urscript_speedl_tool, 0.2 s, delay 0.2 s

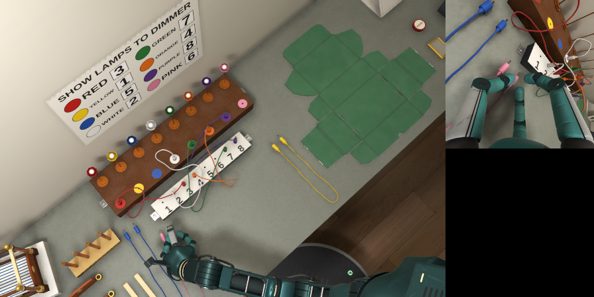R -152 1394 166, -28 65 71, 69 -38 62, 20, tips 0 -18 152, 15 9 152, -16 9 153. Base. Camera 2211, 0 96 30, 100 0 0

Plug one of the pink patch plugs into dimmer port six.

speedl(in_tool([-0.017, -0.010, 0.019, 0.00, 0.00, 0.00]), a=5)
rq_move(221)
set_thumb([0.000, 0.000, 0.000])
set_index([0.000, 0.000, 0.000])
set_middle([0.000, 0.000, 0.000])
set_base([0.000, 0.000, 0.00])
